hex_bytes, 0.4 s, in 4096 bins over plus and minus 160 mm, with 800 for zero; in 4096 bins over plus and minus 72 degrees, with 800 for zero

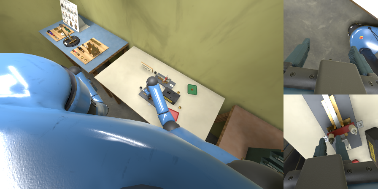R 71 760 351, 1 100 0, 81 0 58, 24. L -451 733 412, 0 100 0, 93 0 -37, 94. Base. Camera 855, 0 90 43, 100 0 0

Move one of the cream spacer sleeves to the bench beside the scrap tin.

8097FF907800800800BD6800800800800800800000800800800
